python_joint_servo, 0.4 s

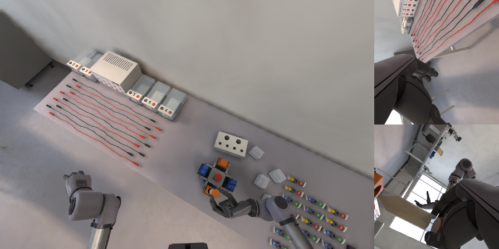R joints -46 31 118 124 -70 161, 159 -122 223, 71 71 -1, -70 70 10, 24, tips 15 25 124, 22 62 125, 5 67 125, -12 42 56, -28 40 51. L joints -40 15 137 -35 -85 0, 189 448 261, -34 69 -63, -94 -21 27, 96, tips 15 12 123, 26 -105 124, 5 -106 125, -16 -106 122, -40 -102 103. Torso joints 649. Base. Camera 216 -2 916, 36 -1 -93, -3 -100 0
right.servo_j([-0.805, 0.542, 2.057, 2.163, -1.215, 2.813])
right.gripper.move(0.024)
right.move_thumb(0.015, 0.025, 0.124)
right.move_index(0.022, 0.062, 0.125)
right.move_middle(0.005, 0.067, 0.125)
right.move_ring(-0.012, 0.042, 0.056)
right.move_little(-0.028, 0.040, 0.051)
left.servo_j([-0.700, 0.261, 2.391, -0.614, -1.483, 0.004])
left.gripper.move(0.096)
left.move_thumb(0.015, 0.012, 0.123)
left.move_index(0.026, -0.105, 0.124)
left.move_middle(0.005, -0.106, 0.125)
left.move_ring(-0.016, -0.106, 0.122)
left.move_little(-0.040, -0.102, 0.103)
torso.move(0.649)
base.move(0.000, 0.000, 0.000)

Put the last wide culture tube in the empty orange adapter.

right.servo_j([-0.739, 0.452, 1.925, 2.100, -1.308, 2.800])
right.gripper.move(0.009)
right.move_thumb(0.015, 0.042, 0.120)
right.move_index(0.021, 0.055, 0.123)
right.move_middle(0.005, 0.056, 0.121)
right.move_ring(-0.012, 0.043, 0.056)
right.move_little(-0.027, 0.039, 0.051)
left.servo_j([-0.700, 0.263, 2.392, -0.613, -1.484, 0.004])
